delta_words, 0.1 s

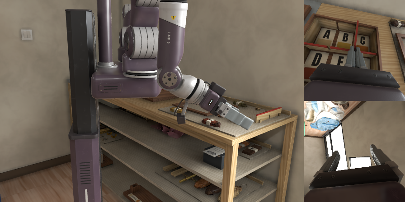R 239 222 696, 87 50 2, -3 2 100, 94. L 46 347 1802, 65 60 47, 59 0 -81, 5. Base. Camera 1277, 0 25 97, 100 -1 0

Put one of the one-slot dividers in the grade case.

R right 0 tipaway 0 L right 1 down 6 close 5
